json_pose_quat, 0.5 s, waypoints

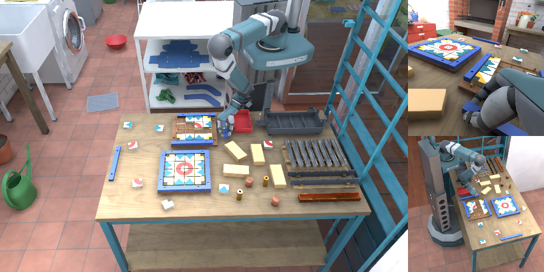R 228 -265 27, 54 -9 -84, -17 -99 0, 5, tips 15 33 124, 15 62 125, 7 44 65. Base. Camera 1234 -684 1067, -69 21 -70, 29 96 0
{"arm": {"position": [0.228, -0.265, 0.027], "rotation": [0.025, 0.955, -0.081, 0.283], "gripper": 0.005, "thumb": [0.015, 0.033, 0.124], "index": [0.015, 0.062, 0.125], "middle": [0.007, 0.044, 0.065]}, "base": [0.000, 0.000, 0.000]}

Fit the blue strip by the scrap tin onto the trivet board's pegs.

{"arm": {"position": [0.230, -0.271, 0.060], "rotation": [0.025, 0.955, -0.082, 0.282], "gripper": 0.000, "thumb": [0.017, 0.053, 0.116], "index": [0.018, 0.042, 0.117], "middle": [0.007, 0.045, 0.063]}}
